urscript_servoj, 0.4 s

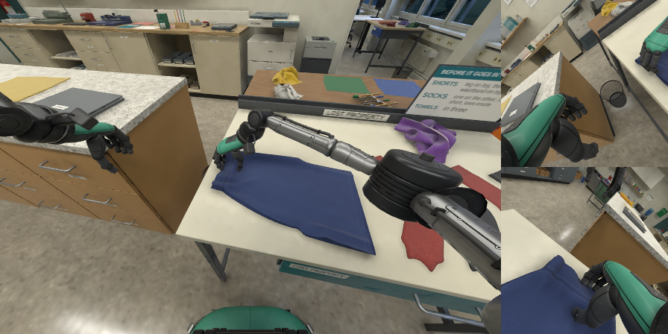R joints 82 13 -78 63 92 -58 -39, 581 75 797, 0 0 -100, 16 99 0, 46, tips 15 15 124, 21 75 125, 4 76 125, -13 75 122, -28 76 109. L joints 85 89 -71 121 71 -61 36, 496 351 922, -1 -1 -100, -100 1 1, 58, tips 15 -11 124, 21 -83 126, 4 -83 125, -13 -84 122, -27 -86 109. Torso joints 188. Base. Head 0 35. Camera 171 0 1233, 69 0 -73, 0 -100 0
servoj([1.4314, 0.2270, -1.3553, 1.1062, 1.6093, -1.0097, -0.6787]) # right
rq_move(134) # right
set_thumb([0.015, 0.015, 0.124]) # right
set_index([0.021, 0.075, 0.125]) # right
set_middle([0.004, 0.076, 0.125]) # right
set_ring([-0.013, 0.075, 0.122]) # right
set_little([-0.028, 0.076, 0.109]) # right
servoj([1.4796, 1.5612, -1.2328, 2.1060, 1.2450, -1.0730, 0.6208]) # left
rq_move(102) # left
set_thumb([0.015, -0.011, 0.124]) # left
set_index([0.021, -0.083, 0.126]) # left
set_middle([0.004, -0.083, 0.125]) # left
set_ring([-0.013, -0.084, 0.122]) # left
set_little([-0.027, -0.086, 0.109]) # left
set_torso([0.188])
set_base([0.000, 0.000, 0.0000])
set_head([-0.0001, 0.6191])

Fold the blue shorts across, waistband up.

servoj([1.4224, 0.2440, -1.3533, 1.1179, 1.6106, -1.0106, -0.6856]) # right
rq_move(169) # right
set_thumb([0.015, 0.021, 0.124]) # right
set_index([0.021, 0.067, 0.126]) # right
set_middle([0.004, 0.068, 0.125]) # right
set_ring([-0.013, 0.065, 0.122]) # right
set_little([-0.028, 0.068, 0.109]) # right
servoj([1.4802, 1.5590, -1.2323, 2.1039, 1.2452, -1.0745, 0.6203]) # left
rq_move(101) # left
set_middle([0.004, -0.084, 0.125]) # left
set_base([0.000, 0.000, 0.0001])
